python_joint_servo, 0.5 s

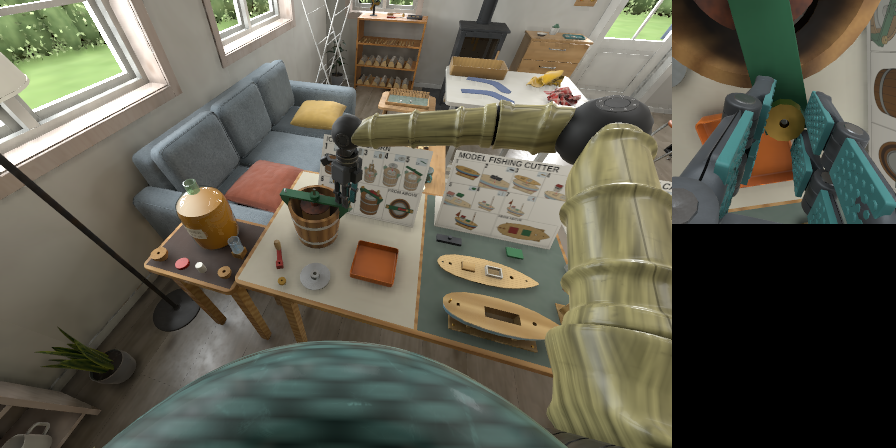R joints 101 29 72 101 97 76 22, 734 -19 974, 0 0 -100, 73 -68 0, 24. Torso joints 693. Base. Head 1 49. Camera 128 1 1538, 66 1 -75, 2 -100 0
arm.servo_j([1.758, 0.506, 1.260, 1.759, 1.694, 1.329, 0.391])
arm.gripper.move(0.024)
torso.move(0.693)
base.move(0.000, 0.000, 0.000)
head.move(0.019, 0.854)

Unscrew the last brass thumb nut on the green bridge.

arm.servo_j([1.730, 0.510, 1.295, 1.757, 1.671, 1.354, -0.618])
arm.gripper.move(0.000)
torso.move(0.694)
